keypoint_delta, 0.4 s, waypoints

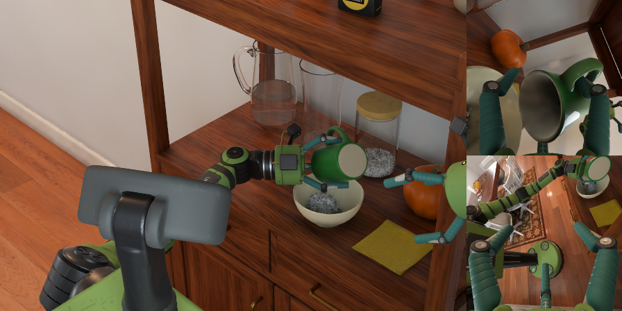R 237 747 932, -67 57 48, 58 0 81, 102. L 194 940 1303, 99 -5 -11, -3 -98 20, 90. Camera 1080, -2 57 82, 100 4 0

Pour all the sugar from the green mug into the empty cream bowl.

R499500499 L475447515511538472493517566
